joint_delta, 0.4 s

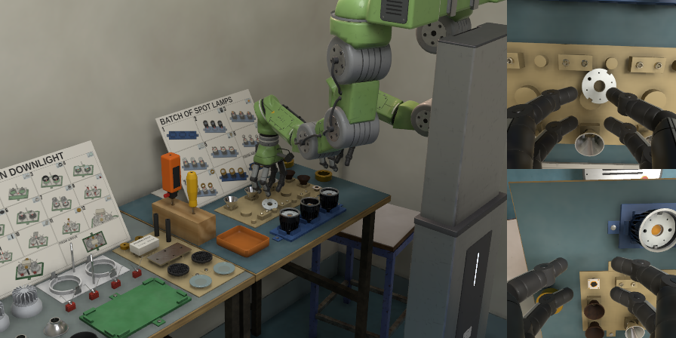R joints -2 -44 77 69 135 127 47, 392 -186 115, 0 0 -100, 0 100 0, 45, tips 18 -32 144, 18 29 143, -18 29 143, -18 -29 143. L joints -24 5 43 46 39 -116 -27, 508 3 60, -1 0 -100, 0 100 0, 30, tips 19 23 147, 18 -23 147, -18 -23 147, -18 23 146. Torso joints 796. Base. Camera -807 1560 995, 61 -69 -39, -75 -66 0

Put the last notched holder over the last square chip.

R500500500499500500499509t500497498i500504498m500504498r500496498 L503514486493489517487501t500500500i500500500m500500500r500500500
